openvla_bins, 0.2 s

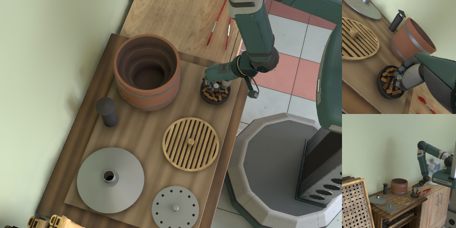R 140 -83 1409, 0 38 93, -98 -20 8, 7, tips 15 33 124, 21 56 125, 4 54 126. Camera 1331, 0 -38 -93

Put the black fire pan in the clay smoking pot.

123 117 102 128 128 128 0 128 128 128 128 128 128 128 128 128
